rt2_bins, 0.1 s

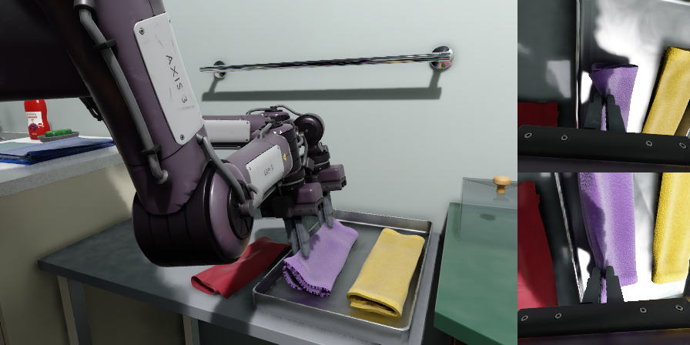R 448 -9 783, 10 -16 -98, 49 -85 19, 6. L 583 71 782, 9 -16 -98, 49 -85 19, 6. Base. Camera 33 -534 1104, 51 82 -25, 84 -54 -4

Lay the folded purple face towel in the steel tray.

0 127 130 126 127 128 128 241 127 130 126 127 127 128 241 128 128 128
